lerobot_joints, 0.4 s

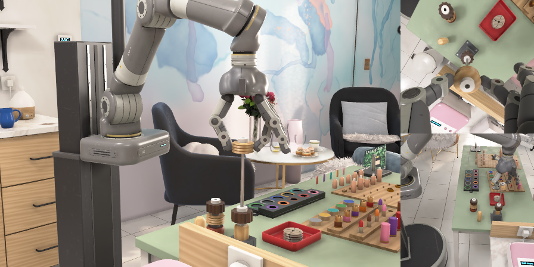R joints 26 33 -2 70 -26 91 -74, 625 -291 295, 0 1 -100, 95 32 0, 46, tips 0 -36 176, 30 95 177, 0 33 178, -30 98 175. Torso joints 698. Base. Camera 1032 -1301 501, -45 88 -17, 89 46 0
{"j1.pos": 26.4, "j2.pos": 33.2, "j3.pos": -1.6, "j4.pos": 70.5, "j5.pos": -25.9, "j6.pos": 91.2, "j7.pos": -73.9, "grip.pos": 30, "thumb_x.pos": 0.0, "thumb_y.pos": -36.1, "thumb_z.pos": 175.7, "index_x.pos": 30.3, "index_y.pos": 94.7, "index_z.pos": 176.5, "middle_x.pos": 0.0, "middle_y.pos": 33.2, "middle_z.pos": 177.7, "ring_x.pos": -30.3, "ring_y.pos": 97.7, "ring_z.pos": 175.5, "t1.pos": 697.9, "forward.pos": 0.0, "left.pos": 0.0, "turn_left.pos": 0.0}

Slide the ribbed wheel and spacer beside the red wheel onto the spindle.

{"j1.pos": 26.5, "j2.pos": 33.4, "j3.pos": -1.5, "j4.pos": 72.2, "j5.pos": -24.9, "j6.pos": 88.6, "j7.pos": -72.8, "grip.pos": 21, "thumb_x.pos": 0.0, "thumb_y.pos": -30.2, "thumb_z.pos": 174.5, "index_x.pos": 30.3, "index_y.pos": 94.6, "index_z.pos": 176.6, "middle_x.pos": 0.0, "middle_y.pos": 23.8, "middle_z.pos": 175.4, "ring_x.pos": -30.3, "ring_y.pos": 97.5, "ring_z.pos": 175.6, "t1.pos": 697.9, "forward.pos": 0.2, "left.pos": 0.0, "turn_left.pos": 0.0}
